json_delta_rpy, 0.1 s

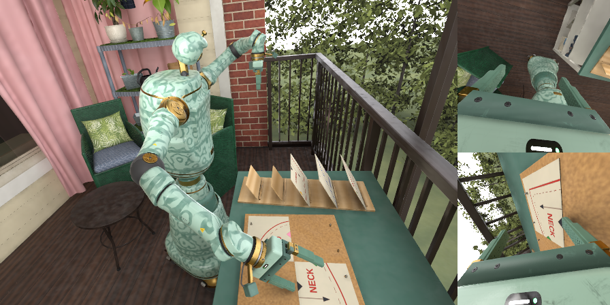R 529 -677 78, 85 1 -52, -52 -1 -85, 110. L 393 223 321, 0 0 -100, 0 -100 0, 110. Base. Camera 458 -1077 654, -17 86 -49, 98 14 -10

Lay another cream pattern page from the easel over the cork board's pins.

{}
